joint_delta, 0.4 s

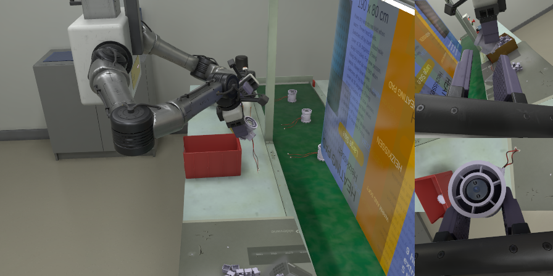R joints 67 75 -69 128 79 -70 -124, 444 -315 1117, 33 24 -91, -3 -97 -26, 41. L joints 54 19 -67 93 -36 36 -124, 471 -122 1154, -19 -97 12, -75 7 -65, 29. Torso joints 441. Base. Camera 327 -1498 1712, 1 88 -47, 100 -3 -4

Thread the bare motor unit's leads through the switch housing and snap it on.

R398516451510182557736490 L475575532545515541497500 B500500500
